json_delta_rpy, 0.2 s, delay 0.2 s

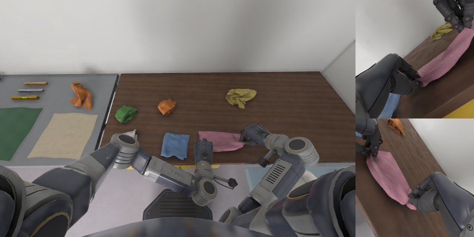R 373 -303 859, 15 0 -99, 86 49 13, 0, tips 16 43 124, 23 53 127, 6 49 126, -13 47 122, -27 49 110. L 356 -129 826, 52 -7 -85, -84 11 -53, 0, tips 14 -42 124, 21 -53 126, 5 -50 125, -13 -47 122, -28 -49 109. Base. Head 0 57. Camera 102 -1 1470, 54 0 -84, 0 -100 0

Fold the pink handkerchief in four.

{"left": {"position": {"x": 1.4, "y": -0.3, "z": 3.5}, "rotation": {"roll": 0.3, "pitch": 1.3, "yaw": -0.5}}}
